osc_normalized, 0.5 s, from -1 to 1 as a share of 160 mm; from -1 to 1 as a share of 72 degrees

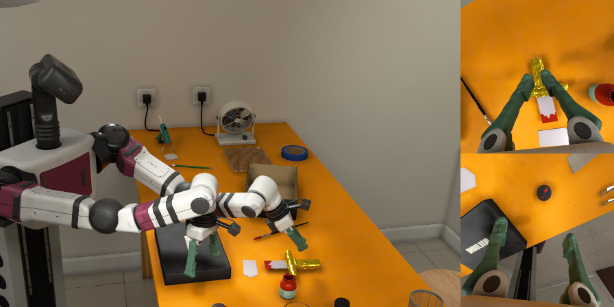R 535 50 892, 0 0 -100, 0 -100 0, 100. L 674 347 845, 46 34 -82, 59 -81 0, 14. Camera 1253 -1008 1761, -48 78 -40, 85 53 3

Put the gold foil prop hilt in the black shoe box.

[0.001, 0.000, -0.048, 0.000, 0.000, 0.000, -1.00, 0.003, 0.003, -0.046, 0.000, 0.000, 0.000, 0.71]
